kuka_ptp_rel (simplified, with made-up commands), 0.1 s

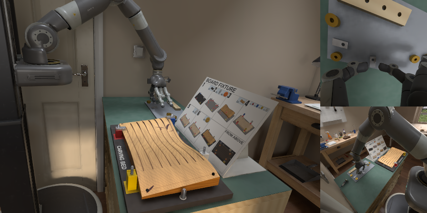R joints -5 48 -3 95 -15 44 81, 644 4 49, 0 -7 -100, 4 -100 7, 25, tips 0 -25 158, 30 125 157, 0 23 160, -30 125 157. Torso joints 855. Base. Camera 71 -995 407, 49 81 -32, 87 -49 9

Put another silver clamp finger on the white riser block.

PTP_REL {A1 -0.04, A2 0.55, A3 -0.02, A4 -0.14, A5 0.15, A6 -0.48, A7 0.18}
GRIP(25.3)
